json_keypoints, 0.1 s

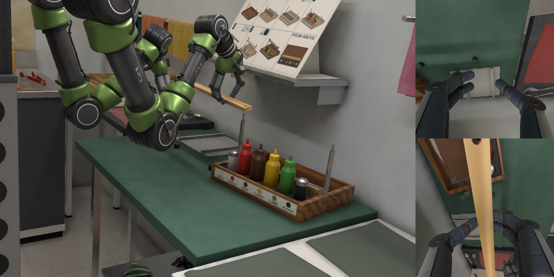R 573 0 254, 14 15 -98, -99 1 -14, 20, tips 0 -18 144, 12 19 146, -12 19 146. L 517 313 191, 27 0 -96, 17 98 5, 36, tips 0 27 146, 12 -26 147, -12 -26 147. Base. Camera -240 -1147 532, 53 80 -28, 85 -52 10
{"right": {"points": [555.8, -17.3, 371.0, 592.5, 0.0, 256.3, 553.0, 0.6, 250.7], "thumb": [0.0, -17.9, 143.9], "index": [11.5, 19.1, 145.9], "middle": [-11.5, 19.1, 146.1]}, "left": {"points": [483.6, 313.1, 306.6, 521.3, 340.6, 192.5, 511.9, 285.1, 190.0], "thumb": [0.0, 27.4, 145.6], "index": [11.5, -26.0, 146.7], "middle": [-11.5, -26.1, 146.6]}, "base": [0.0, 0.0, 0.000]}

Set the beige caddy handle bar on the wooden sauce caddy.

{"right": {"points": [556.0, -19.5, 370.9, 585.3, -1.7, 255.2, 560.3, -1.3, 251.7], "thumb": [0.0, 1.3, 135.8], "index": [11.5, 0.2, 138.9], "middle": [-11.5, -0.7, 138.1]}, "left": {"points": [483.8, 310.8, 307.1, 521.5, 338.6, 193.1, 512.1, 283.2, 190.4], "thumb": [0.0, 27.5, 145.5], "index": [11.5, -25.5, 146.7], "middle": [-11.5, -26.5, 146.6]}, "base": [-5.8, -48.3, 0.002]}
